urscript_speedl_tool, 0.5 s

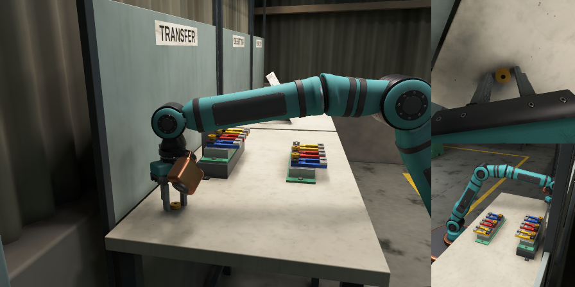R -114 391 841, 0 100 -1, 80 0 60, 41. Base. Camera 406, 0 26 97, 100 2 0

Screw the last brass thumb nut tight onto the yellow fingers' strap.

speedl(in_tool([-0.001, -0.001, -0.001, -0.01, 0.01, 0.00]), a=5)
rq_move(252)
set_base([0.000, 0.000, 0.000])
